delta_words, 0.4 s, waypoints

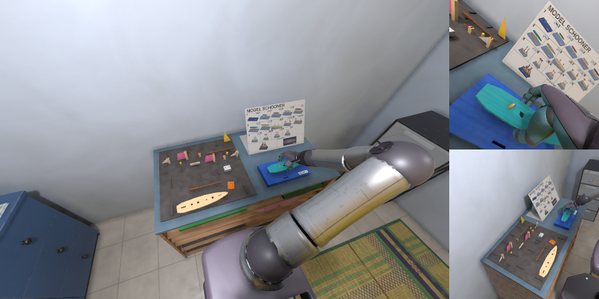R 348 741 546, 1 100 3, -28 -3 96, 52, tips 14 12 124, 24 79 125, 6 79 125, -10 43 56, -22 42 51. Base. Head -16 47. Camera 813, 0 74 67, 100 0 0

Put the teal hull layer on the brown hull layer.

R left 8 up 22 near 4 tipaway 0 open 19t501491500i500511500m500510500r500500504l500500503 B500500500
